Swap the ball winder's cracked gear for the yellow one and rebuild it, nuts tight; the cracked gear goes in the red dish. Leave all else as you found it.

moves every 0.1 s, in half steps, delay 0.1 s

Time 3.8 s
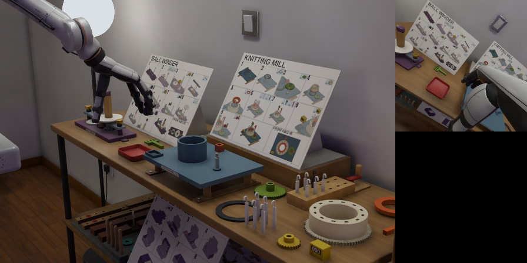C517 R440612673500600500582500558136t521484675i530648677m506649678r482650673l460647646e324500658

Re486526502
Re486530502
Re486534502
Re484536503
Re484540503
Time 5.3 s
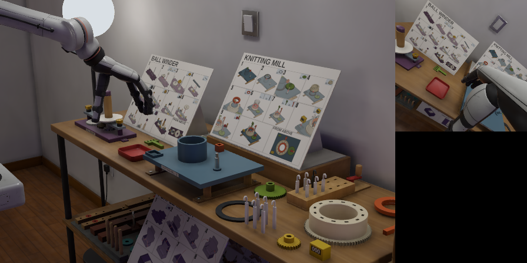C517 R440612673501600500582499558136t521484675i530648677m506649678r482650673l460647646e314532659

Re496540501
Re496540501
Re498538501
R500500500e498532501
Re500526500
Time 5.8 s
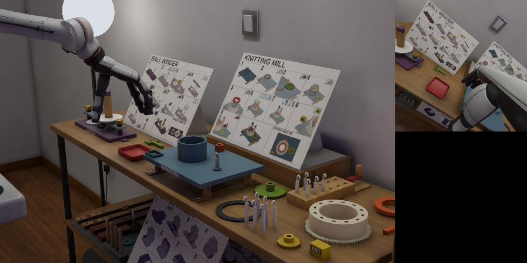C517 R440612673501600500582499558136t521484675i530648677m506649678r482650673l460647646e313542660

Re500520500
Re500516500
hold
R499502498
hold
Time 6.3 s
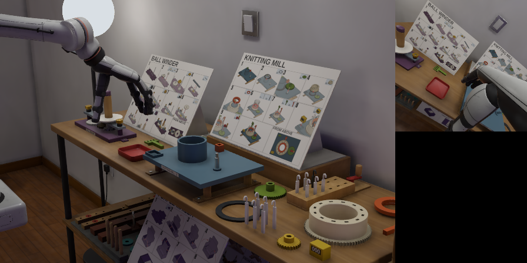C517 R440612673501600500582499558136t521484675i530648677m506649678r482650673l460647646e313545660

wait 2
R498500501
Rr500498500
Ri502500500m501500500r500472500l501489505
Ri503500500m502500500r501427480l505450508
Ri503500500m503500500r503413438l510414480
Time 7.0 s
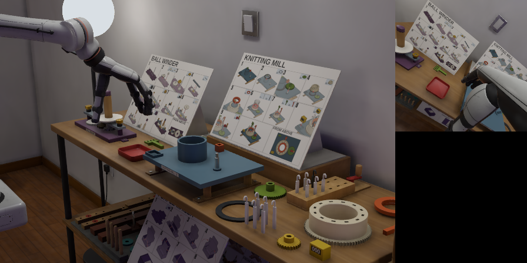C517 R440612673501600500582499558136t521485675i531648677m506649678r482632673l461640649e313545660

Rr503442426l509423439
Rr502480445l506460437
Rr501499479l501495459
Rr501500494l500502491
R501500502t500502501i500494501m500497500l500502495
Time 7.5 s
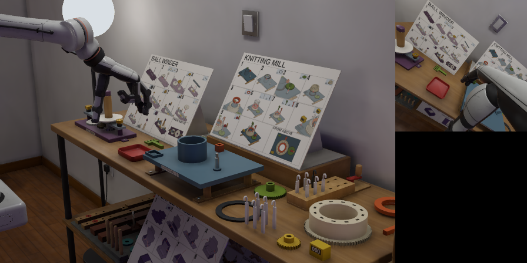C517 R440612673501600500582499558136t521484675i533648677m509649678r486557596l470554588e313545660

R498498509t500508501i500489501m500492500l500501497
R495498518t500512502i501486501m500488500r500500499
R489496534500498500500t500514501i501489500m500488500
R487496548i500489500m500488500
R484494559500498500500t500505500i500489500m500488500
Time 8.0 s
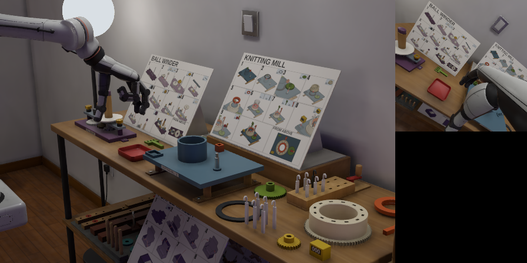C517 R438612679500600500581500559116t521497677i534632678m509636678r486557594l470555585e311545659

R482492566500496500500i500489500m500488500
R481492570500496500500t500501498i500489500m500488500
R483492570500496500500t500507499i500489500m500488500
R483492570502496499500t500511500i500489500m500488500
R481492570502496499500t500511500i500488500m500488500
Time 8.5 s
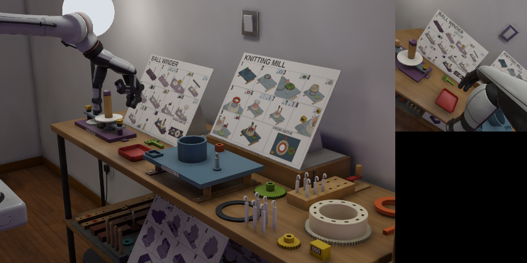C517 R433610697500600499579501561089t522505677i534614678m509617678r486557594l470555585e308546656

R481492570502494499500t500512500i500488500m500488500
R481492570t500511500i500494500m500488500
R483494570502496499500t500511500i500494500m500495500
R483494570502496499500t500511500i500496500m500495500
R483494570502496499500t500511500
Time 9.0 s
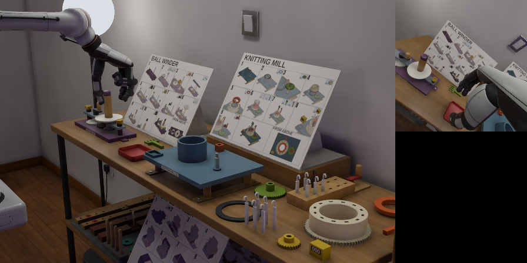C517 R428608717500600499577500564057t522522677i534601678m509601678r486557594l470555585e311546653

R482492568502496501500t500501500m500499500
R481492570502496501500t500509498i499494498m500494498r500500498l501500498
R481492570502496499500t500502500i500500499m501500500r499500500l501500500
R483494570502496499500t500505500i500501500
R482494568502496499500t500502500i500501500m500500501r500500501l500500501
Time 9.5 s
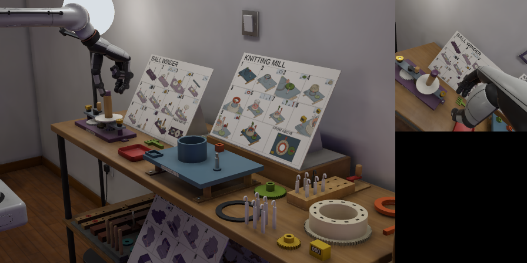C517 R423606737500600499574501567042t522533676i533596677m509597677r486557593l470555584e317545654

R482492568502496499500t501513497i499494499m499494498r500501497l500500497
R482492568502496499500t500502500i500500501m500499500r500501500l501500500
R482494568502496501500t499498501i501503501m500503500r500500501l500500501
R483494563502496501500t499494502
R486494552502496499500
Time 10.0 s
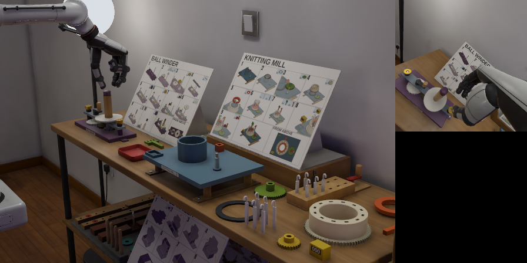C517 R418605756500600499572501570040t522536676i534597678m509597678r486557594l470555585e324545659

R489494541
R495500524502498499500
R496506509
R499504502
hold
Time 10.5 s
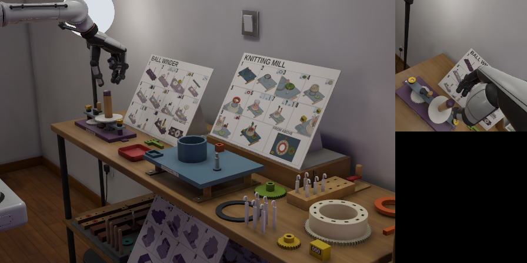C517 R416605764500600499570501571042t521535677i534598678m509599678r486557594l469555585e326545661

hold
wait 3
R499498496
hold
hold
hold
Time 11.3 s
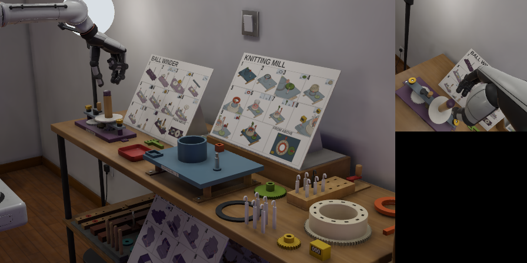C517 R416605764500600499570500571042t521535677i534598678m509599678r486557594l469555585e326545661

R492500500
R485502504
R488500503500498500500
hold
hold
hold
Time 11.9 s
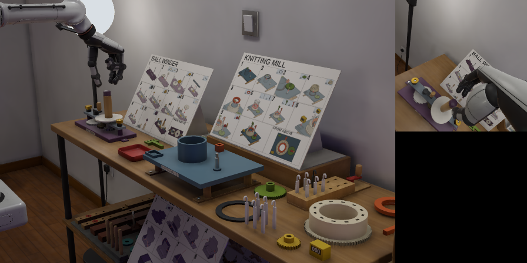C517 R414605765500600499570501571042t521535677i534598678m509599678r486557594l469555585e325545660

R499510498t500505500i500495500m500496500
R499520498502500499500
R499530498t500504500m500496500
R499534498t500506499i499498500r500500499l501500499
R499532498t499500500i499500500r500500499l501500500
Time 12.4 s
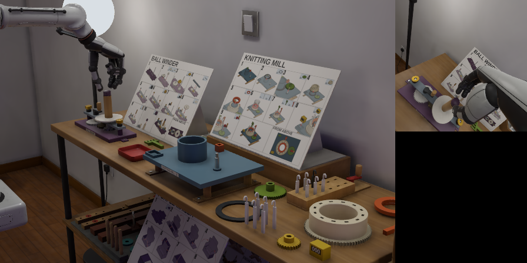C517 R414611765500600500570500572033t522540677i534593678m509594678r486557594l469555585e325545660

R499524498t500499500r500500499
R499512498r500500501
Ri501500500
hold
Rt500503500i500497500m500498500
Rt500505500i500495500m500496500
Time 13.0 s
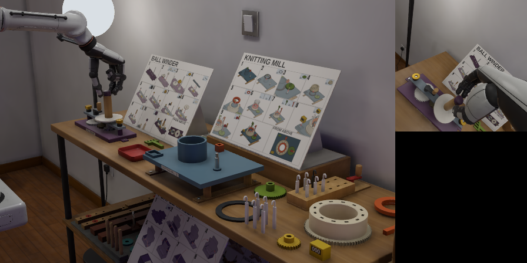C517 R414615765500600500570500571033t521539677i534593678m509594677r486557594l470555585e325545660

Rt500505500i500495500
Rt500505500i500495500m500496500
Rt500504500i500495500m500496500
R499498498t500499500i500495500m500496501
Ri500499500m500496501
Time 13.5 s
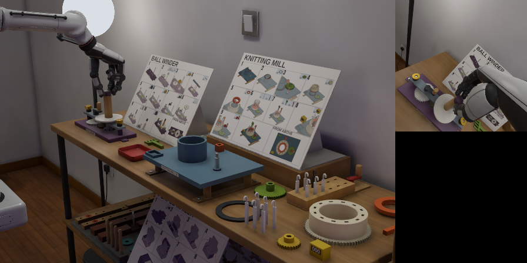C517 R414615765500600500570500571022t521544677i534586679m509588678r486557594l470555585e325545660

Rm500499500
Rt501519495i498491497m500493496r500500498l500500498
Rt503534489i497483494m499486493r500500496l501500496
Rt503534488i497482494m499486493r500500496
Rr500500496l501501496
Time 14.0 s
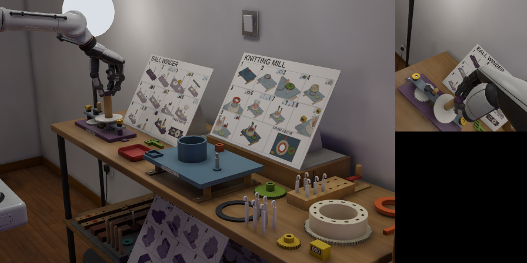C517 R414615765500600500570500571017t521547676i534585678m508585677r486557591l470556582e325545660

Rr500500496l501501496
Rr500500496
Rr500501496l500501497
Rr500501496l500501497
R501494498
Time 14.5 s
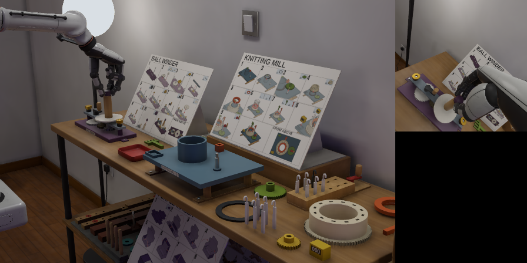C517 R414615765500600500570500571017t521547676i534584678m508585677r486557585l470557576e325545660

R501490498r499501496l500501497
R500484500t504533487i496482493m500486494l500501497
R500476500t504538485i496480492m500484493r499501497
R499480498t505541483i496477491m499482492r500502498l500501498
R499482498t504535486i496480492m499484493
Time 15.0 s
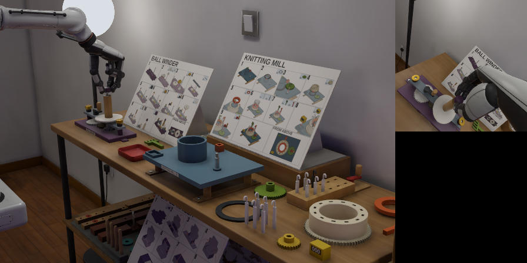C517 R414611765500600500570500571016t521547676i534584678m509585677r486559580l469559573e325545660

R496482501501498502500t503530489i496483494m499486494r500502499
R492486509501496502500t504530489r499502499
R482502524500490500500
R469518542500482500500
R457532558500476500500
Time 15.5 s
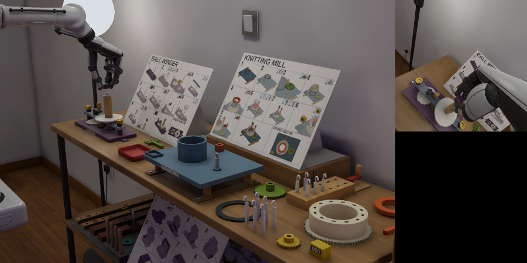C517 R409611770500600500564500577017t521547676i534585678m508585677r485561579l469559572e326545662

R449536569500472500500t504533488i497481493
R446538572501470502500t504537485i496478491m500484492
R446536574502470501500t505541482i496476490m500482491
R444536574502470501500t505543481m500481491
R444536574502470501500
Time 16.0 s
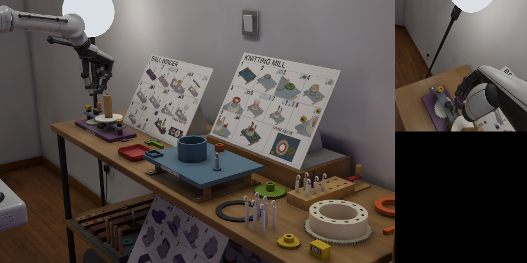C517 R395621791500600498540501591016t521548676i535584678m508585677r485561579l469559572e332546671

R444538574504470501500
R444538572504470501500
R445540570502470501500
R450544566503474503500
R463558550505480503500
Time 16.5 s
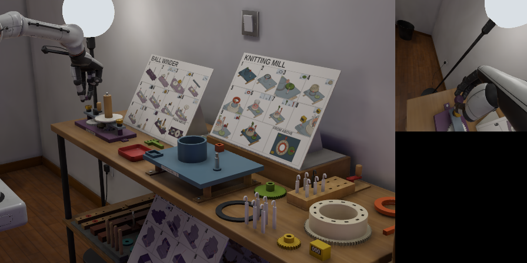C517 R380633811500600498514502599016t520548676i535584678m508586677r485561579l469559572e337550686

R475570530504486501500t507542482i494476490
R489572512
R498566501
R501546498
R501524496
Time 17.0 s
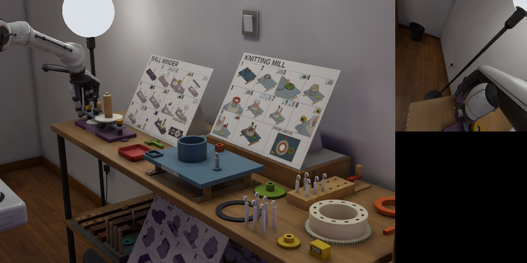C517 R377650815500600499507501600016t521548676i534585678m508585677r485561579l469559572e339553692

R501508496
Rt506537485i496478491m499484493
R499498498t505530489i497481493m500487495r500501499
hold
Rm500487494
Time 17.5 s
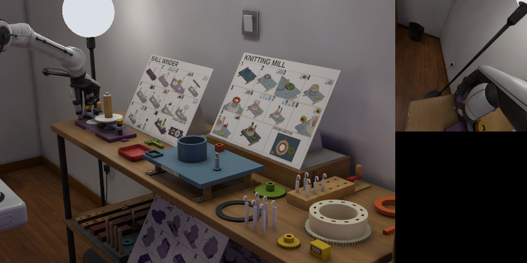C517 R377652815500600500508500600016t521547676i535584678m509586678r486561579l469559572e339553692

R499500498
R499502498
R499498498t505532488i495481493
Rt506535486i495480492m500485493
hold
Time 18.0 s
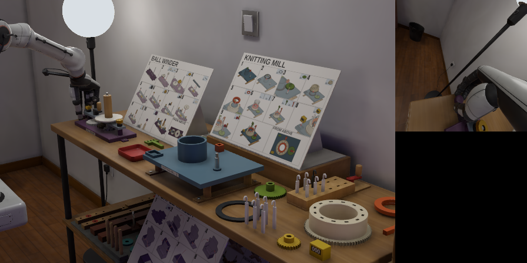C517 R377652815500600500508500600016t521547676i534585678m509585677r486562579l469559572e339553692

hold
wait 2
Rt504532488i496481493m499487494r500500501
Rt502515496i498491497m499494498r499500500
Rt500499500i500501500m501500500r500500499
Rt500499500m500501500r500500499
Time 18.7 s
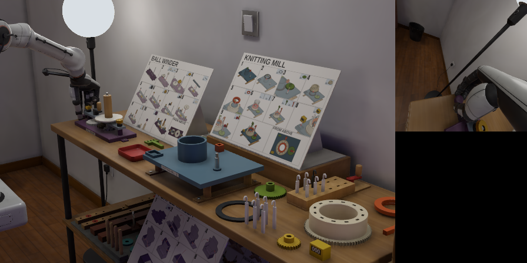C517 R377652815500600500508500600018t522546677i534585678m509586678r485561579l469559572e339553692

Rt500499500i500502500m500502500
Rt500499500i500502500m500502500
Rt500497500i500504500m500504500
Rt500494500i499509500m500508500r500500504l501497504
Ri499509500m500506500r500498505l501497508
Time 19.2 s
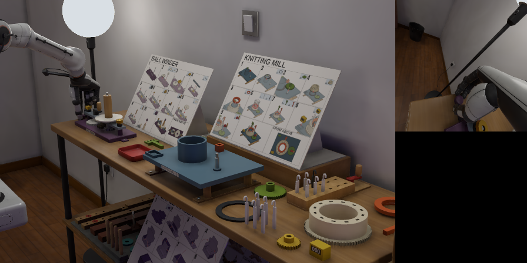C517 R377652815500600500508500600028t522542677i534590678m509591678r486561580l469559572e339553692

Rt500497500i499508500m500502500r500497510l501498505
Ri499504499r500498505l501499508
R499484498t500494500i500504500m500505500
R499468498t500493500i500502500r500500503l501499505
R501440496t500495500
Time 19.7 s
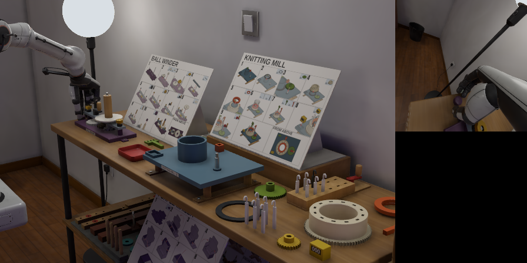C517 R377649815500600500508500600043t521534677i533599678m509598678r486558588l470555583e339552692

R504418493500502500500t500499500m500501500r500500503l500500502
R515410479500508500500r500500503
R528424459500516500500
R543440440500522500500r500499502
R551456425498528501500
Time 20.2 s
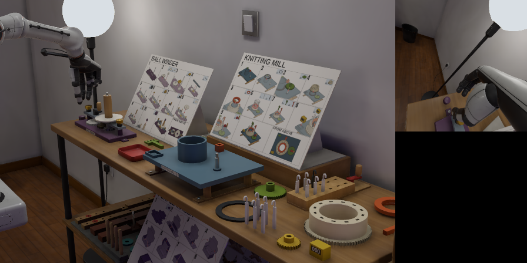C517 R383629807500600501518499598045t521533677i533599678m509599678r486558593l469555585e336548682

R556466419498532501500r500499501
R558468419498532501500
R559466416498532499500
R557468417498532499500
R557468417498532499500
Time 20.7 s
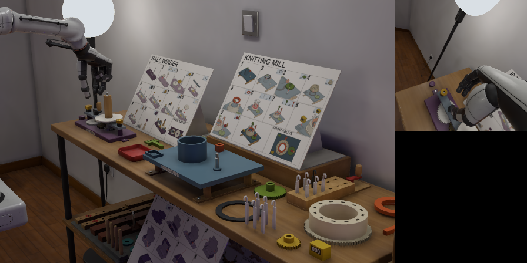C517 R398620785499600501547499588045t521533677i533599678m509599678r486557594l469555585e330545667

R560468418498532499500
R554470422496530499500
R548472430496526499500
R536484450498518499500
R522496469498512499500
